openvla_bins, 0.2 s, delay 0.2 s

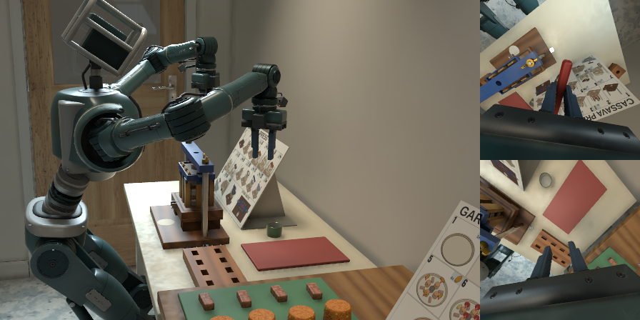R 62 -15 1461, -2 97 25, 92 12 -37, 32. L -117 -173 1851, -3 97 26, 47 -22 86, 16. Base. Camera 658, 3 -97 -26

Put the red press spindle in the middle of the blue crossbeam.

128 128 128 128 128 128 75 124 136 93 127 163 137 19 128 128 128
